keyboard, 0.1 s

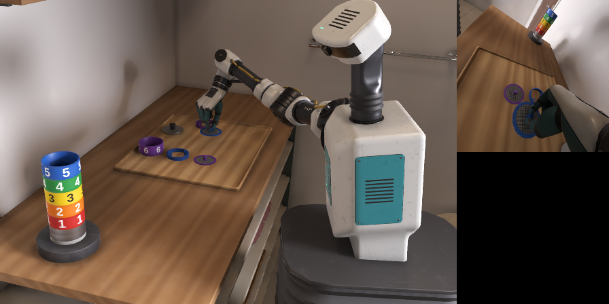R -35 651 1611, 0 100 0, -68 0 -73, 0, tips 15 35 124, 16 57 125, 7 44 63, -10 41 56, -22 42 51. Base. Camera 1543, 2 42 91, 100 -4 0

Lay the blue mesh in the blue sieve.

> a18 r7 s13
